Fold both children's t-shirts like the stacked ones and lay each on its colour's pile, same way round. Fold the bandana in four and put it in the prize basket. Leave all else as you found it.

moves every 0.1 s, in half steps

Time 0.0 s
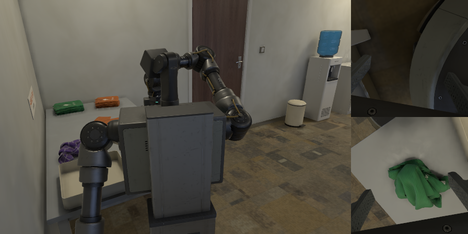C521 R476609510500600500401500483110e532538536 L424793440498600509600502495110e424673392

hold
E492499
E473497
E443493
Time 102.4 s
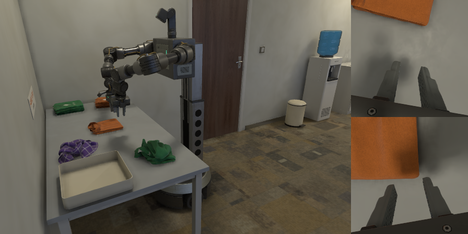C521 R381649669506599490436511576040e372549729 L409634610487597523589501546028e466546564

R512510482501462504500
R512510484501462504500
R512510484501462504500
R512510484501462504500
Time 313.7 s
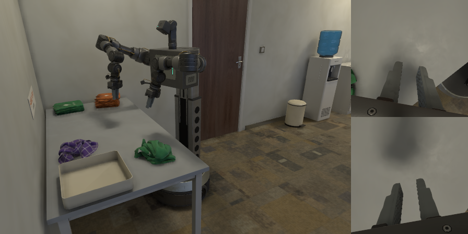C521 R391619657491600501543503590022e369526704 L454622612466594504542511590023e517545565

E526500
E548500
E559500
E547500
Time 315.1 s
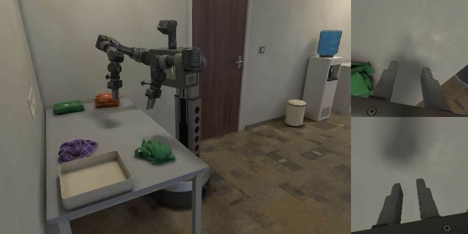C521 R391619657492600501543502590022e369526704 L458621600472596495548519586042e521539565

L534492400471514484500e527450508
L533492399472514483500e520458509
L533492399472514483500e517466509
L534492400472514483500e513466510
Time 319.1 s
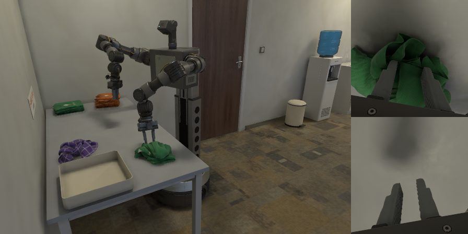C521 R391619657491600501543503590022e369526704 L460660556511594467592502538037e499558570

L500500500
L500500500500500500490
L496502499501500499500
L493502498501502499490
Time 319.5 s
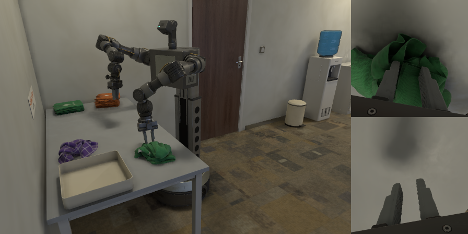C521 R391619657491600501543503590022e369526704 L460660556512594468592502538027e499558570

L492502497501502499490
L490500496500500500490
L492500494500500500490
L492500494
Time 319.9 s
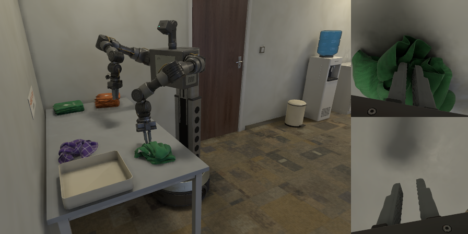C521 R391619657492600501543503590022e369526704 L458660555512594468593501538010e497558571

L494502497500500500497
L497500500
L500500500500500500504
L500500500500500500495
L500500500
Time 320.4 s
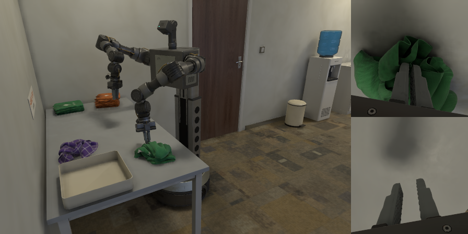C521 R391619657492600501543503590022e369526704 L457661555512594468593501538006e496558571

hold
hold
hold
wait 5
L501474499503500503500
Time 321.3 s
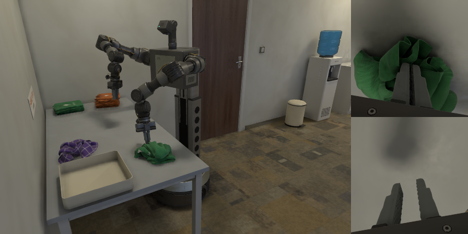C521 R391619657492600501543503590022e369526704 L457661555512594468593501538003e496558571

L504448496507500504500
L504428493511500506500
L507430496511500506500
L504432501513498507500
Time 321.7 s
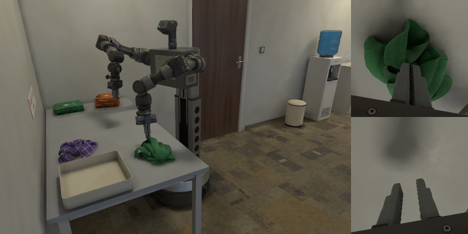C521 R391619657492600501543503590022e369526704 L458649554508596473593502538003e503551569

L501436507513498507500e534452495
L500436508513498507500e533456496
L498434510513498507500e531460498
L500436511515498507500e534464498
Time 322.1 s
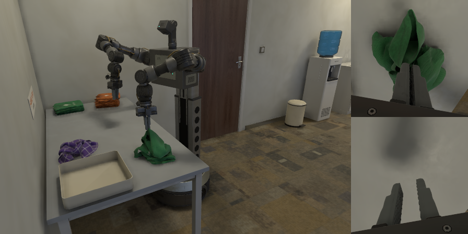C521 R391619657492600501543502590022e369526704 L458635556503598483592504540003e510542567

L500436511515498507500
L500436511514498509500
L498440510513498507500
L500462508
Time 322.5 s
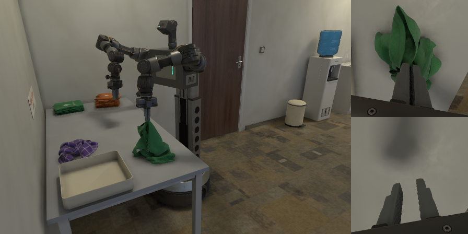C521 R391619657492600501543503590022e369526704 L458623558498600492591505541003e517536567

L500484503
hold
L499500499
hold
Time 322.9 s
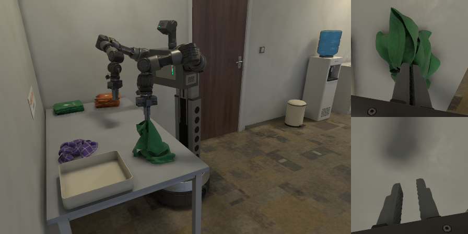C521 R391619657492600501543502590022e369526704 L458622558498600492591505541003e517535567

hold
hold
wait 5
L500494503501500501500
L497470508507498504500e510470507
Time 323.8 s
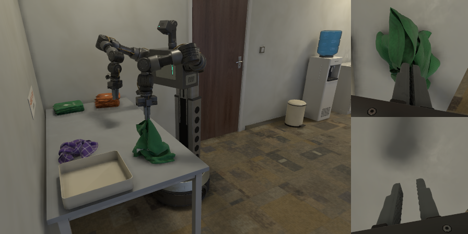C521 R391619657492600501543503590022e369526704 L458622558498600493591505541003e517535567

L494442514513498507500e515458510
L493424518517498509500e522454512
L494422520517498509500
L494422520517498509500
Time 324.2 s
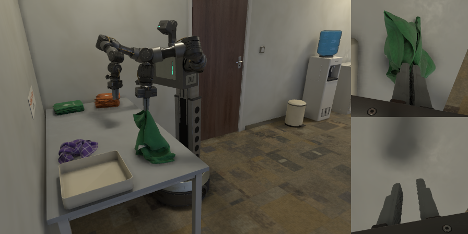C521 R391619657492600501543503590022e369526704 L457607562492600503590506543003e521527569

L493424518517498509500e518454516
L493424518517498509500e515452519
L491422520517500509500
L493422521517500509500
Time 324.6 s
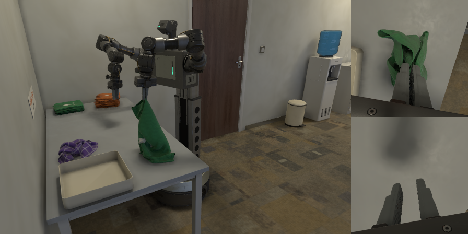C521 R391619657492600501543503590022e369526704 L455592566486598514589506544003e525519572

L493424521517498509500e511464517
L488428531518498507500e508462520
L481430544520498509500e507470516
L478432552518498510500e507482510
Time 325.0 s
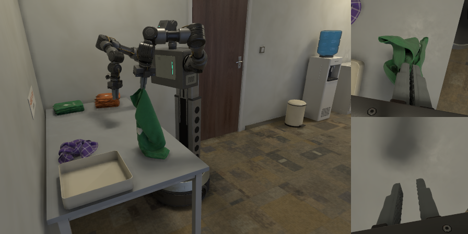C521 R391619657492600501543502590022e369526704 L453578572480594526588506546003e527512575

L476434551518498510500e507486507
L476434551518500510500
L476434551520500509500
L478434552520498509500
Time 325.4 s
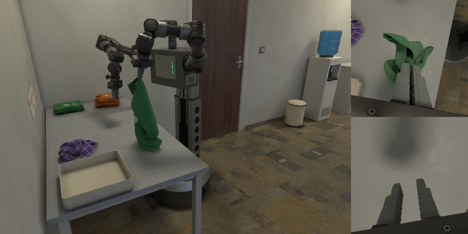C521 R391619657492600501543502590022e369526704 L449567581475590536588506547003e528510577

L478434552520498509500
L478434552518498510500
L478436552518500510500
L478450558515500507500
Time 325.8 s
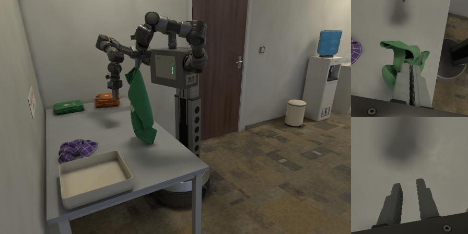C521 R391619657492600501543503590022e369526704 L444552593468582547587505549003e528509577

L475468563511500506500
L473480567510500504500
L473480567510500507500
L475478566510500507500
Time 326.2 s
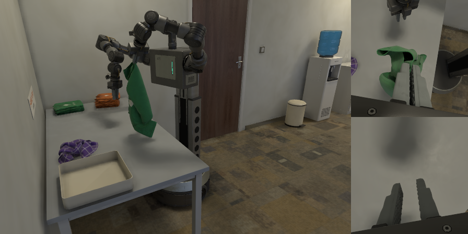C521 R391619657492600501543502590022e369526704 L439548606466578553587505549003e526511576

L475478566510500507500
L476480567510500504500
L475480566510500504500
L473480567510502504500
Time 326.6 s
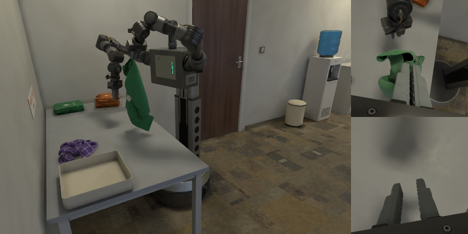C521 R391619657492600501543503590022e369526704 L434544619463573557587505550003e523515575

L475480563510500504500
L485486542507500504500
hold
L501498501
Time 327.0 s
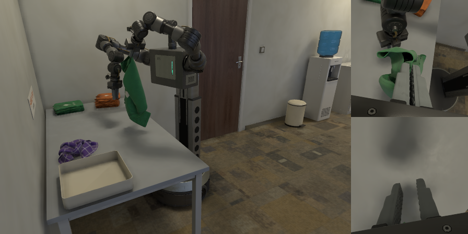C521 R391619657492600501543503590022e369526704 L431542626462570560587505550003e519517574

hold
hold
hold
hold
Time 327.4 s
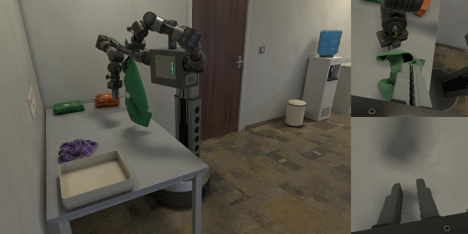C521 R391619657492600501543503590022e369526704 L431542626462570560587505550003e519517574

hold
hold
hold
hold
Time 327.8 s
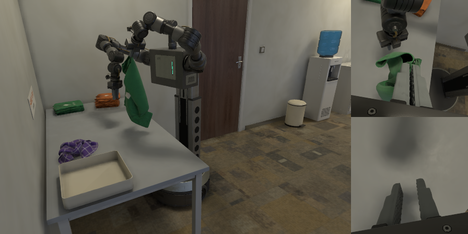C521 R391619657492600501543503590022e369526704 L431542626462570560587505550003e519517574

hold
hold
hold
hold
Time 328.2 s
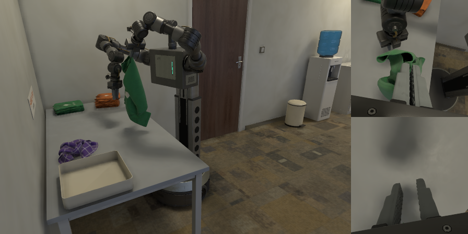C521 R391619657492600501543503590022e369526704 L431542626462570560587505550003e519517574

hold
hold
hold
hold
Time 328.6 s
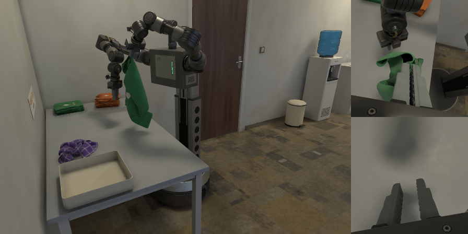C521 R391619657492600501543503590022e369526704 L431542626462570560587505550003e519517574

hold
hold
hold
hold
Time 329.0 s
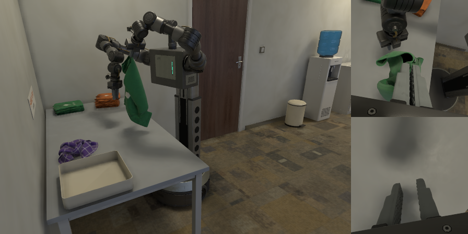C521 R391619657492600501543503590022e369526704 L431542626462570560587505550003e519517574

hold
hold
hold
hold
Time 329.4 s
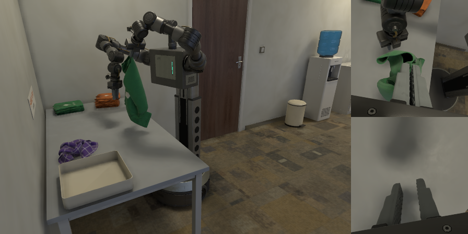C521 R391619657492600501543503590022e369526704 L431542626462570560587505550003e519517574

hold
hold
hold
hold
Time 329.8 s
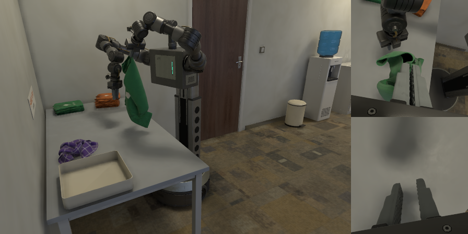C521 R391619657492600501543503590022e369526704 L431542626462570560587505550003e519517574

hold
hold
hold
hold
hold
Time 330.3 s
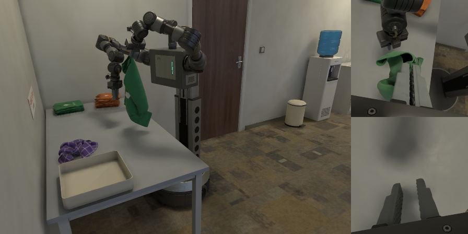C521 R391619657492600501543503590022e369526704 L431542626462570560587505550003e519517574

hold
hold
hold
hold
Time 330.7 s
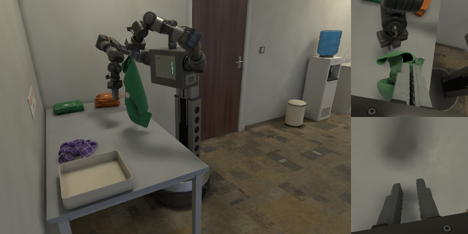C521 R391619657492600501543503590022e369526704 L431542626462570560587505550003e519517574

hold
hold
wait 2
L503500497 B500500498
R499500504 L503500497500498500500 B500500495
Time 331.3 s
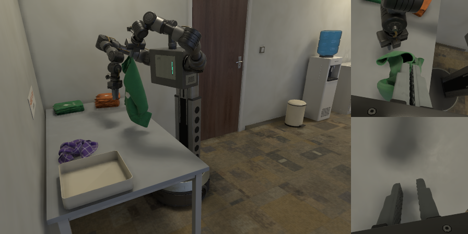C521 R391619657492600501543503590022e369526704 L431542626462570560587505550003e519517574

R497500508500502500500 L506500497 B500500492
R493500513 L506498497500498500500 B500500489
R493500513500504500500 L507498496500498500500 B500500486
R494500511 L510498493500496500500 B500500484
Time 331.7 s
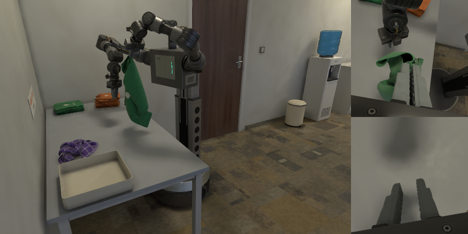C521 R388619662492600502547502588022e367526710 L430542627463570561588505548003e517517573

R496500510500502500500 L514500489500494500500 B500500482
R497498509500502500500 L519500485500494500500 B500500481
R497498509 L522500482500494500500 B500500479
R498500509500502500500 L523498480500492500500 B500500478
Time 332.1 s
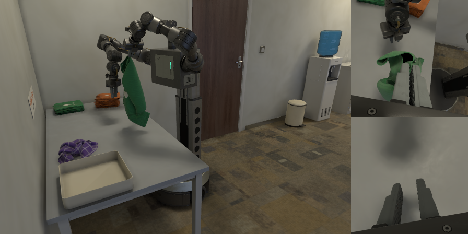C521 R385619669492600502552502585022e367526719 L429542628464570561588505547003e513518571

R496500507500502500500 L526498480500492500500 B500500476
R498500506 L528500479500492500500 B500500476
R499500504 L529500477500492500500 B500500475
R500500503 L530500475500490500500 B500500476
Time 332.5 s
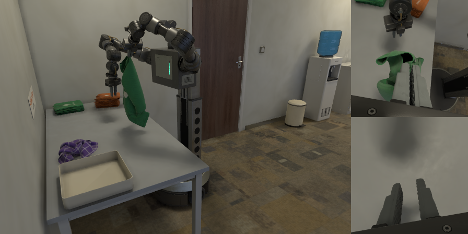C521 R382619680492600503560502580022e367526729 L428542629464570562589505546003e510520568

L529498475500490500500e542502491 B500500475
L529498477500490500500 B500500477
R501500498 L529498476500492500500 B500500478
L530500477500490500500 B500500479
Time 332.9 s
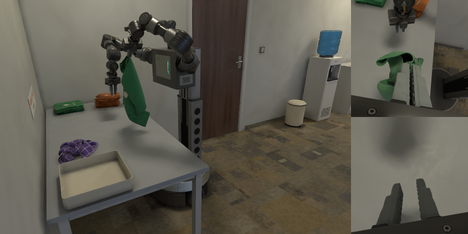C521 R380619688492600503565502576022e368526739 L427542629464570562589505546003e508521566

R501500496 L528500475500490500500 B500500480
R502498494 L527500477500492500500 B500500482
R502498492500498500500 L524500480499492497500 B500500484
R502500492 L525500482499492497500 B500500486
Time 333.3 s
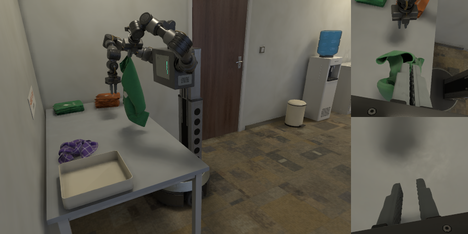C521 R379619694492600504569502573022e370526745 L428542629464570561589505546003e507523563

R502500492500498500500 L522500483500494500500 B500500489
R501500489500498500500 L518498485500496500500 B500500492
R502500488 L514500487500496500500 B500500494
R502500488500496500500 L512498491500496500500
